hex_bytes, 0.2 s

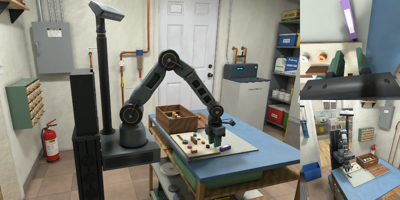R 337 499 971, 8 100 4, 40 0 -91, 30. Base. Camera 561, 0 26 96, 100 1 0

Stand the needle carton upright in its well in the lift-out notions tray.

9C885484381285776AAEC800800800
